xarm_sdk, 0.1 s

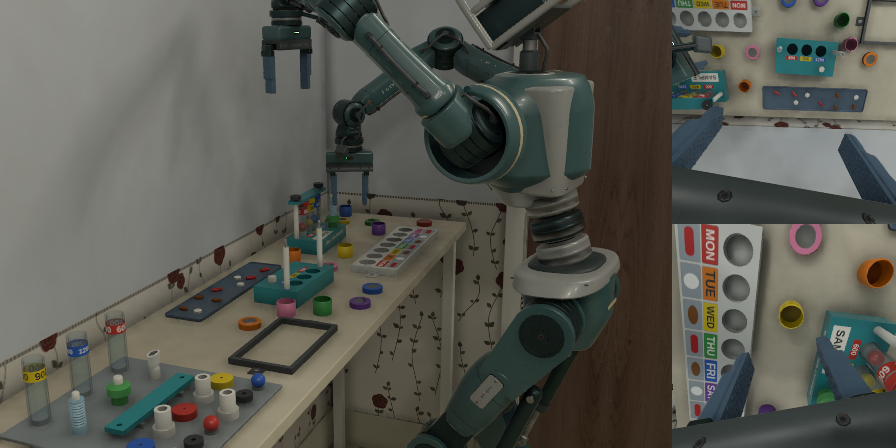R 464 -19 143, 0 0 -100, 83 56 0, 60. L 474 199 431, 0 0 -100, 0 100 0, 110. Base. Camera -495 1487 557, 53 -81 -26, -84 -55 -1
right.set_servo_cartesian([464.1, -19.1, 142.6, -180.0, 0.3, 124.0])
right.set_gripper_position(467)
left.set_servo_cartesian([473.9, 199.3, 431.2, -180.0, 0.0, -179.9])
left.set_gripper_position(850)
base.move(0.0, 0.0, 0.0)

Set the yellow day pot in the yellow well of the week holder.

right.set_servo_cartesian([470.2, -13.5, 90.3, -180.2, 0.3, 117.5])
left.set_servo_cartesian([473.9, 199.0, 431.5, -180.0, 0.0, -179.9])
